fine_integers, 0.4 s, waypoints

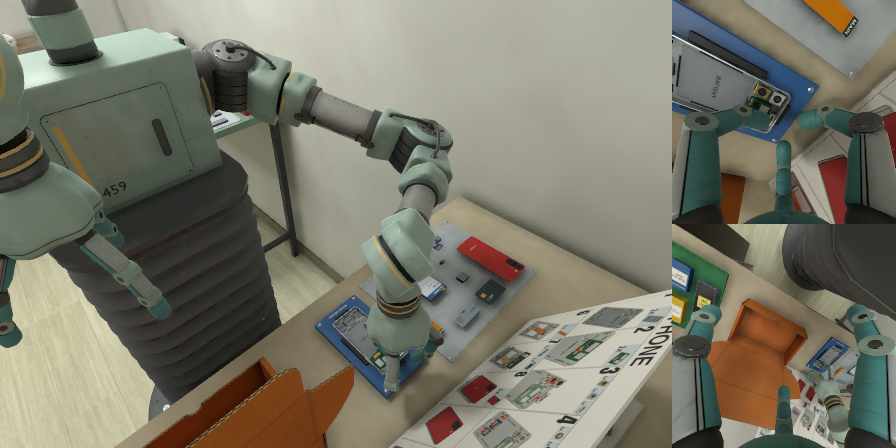R 312 -120 299, 0 0 -100, 0 100 0, 142, tips 0 -82 147, 71 41 147, -71 41 147. L 513 177 27, 11 0 -99, 50 87 6, 35, tips 0 26 132, 22 -13 133, -22 -13 133. Base. Camera 684 -86 608, -57 48 -66, 67 75 -4
31235,-12023,29855,2,-31386,9,14210,0,-8184,14667,7071,4081,14674,-7070,4080,14674,51252,17668,2671,7858,29319,474,3489,0,2575,13242,2206,-1250,13258,-2179,-1274,13265,0,0,0

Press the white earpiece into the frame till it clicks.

31237,-12015,29857,-1,-31399,0,14210,0,-8180,14669,7068,4079,14675,-7068,4079,14675,51017,17921,3928,7855,29316,491,6981,0,4164,14496,3863,-2286,14664,-3862,-2218,14672,-32,35,1
